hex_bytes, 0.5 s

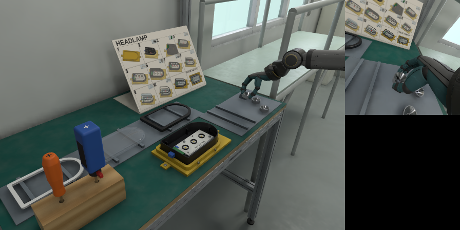R 300 436 905, -37 92 -15, -37 0 93, 29, tips 13 18 104, 20 58 105, 6 61 105. Base. Camera 507, 0 51 86, 100 -1 0

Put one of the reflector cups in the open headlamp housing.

CF256BA128077DC7E9D34800800800800800800800800800800800800
